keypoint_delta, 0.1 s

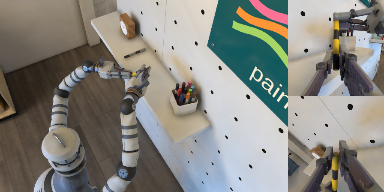R 0 950 839, 31 5 95, 72 63 -27, 12. L -84 1031 880, 93 -14 -35, -35 -1 -94, 12. Camera 2330, 0 81 58, 100 0 0

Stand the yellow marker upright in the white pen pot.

R500500500503502499495496502 L501501500492500477509500523
